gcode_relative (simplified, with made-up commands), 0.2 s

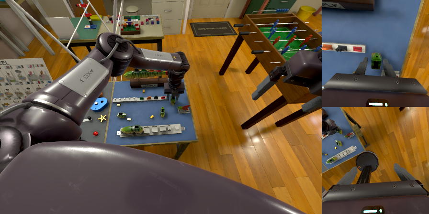R 387 -220 1228, 0 0 -100, 0 -100 0, 110. L 576 88 848, -1 0 -100, 35 -94 0, 45. Base. Head 18 59. Camera 121 19 1499, 49 16 -86, 30 -95 0

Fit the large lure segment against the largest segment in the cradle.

T2 G91 G1 X0.0 Y-0.3 Z-3.6
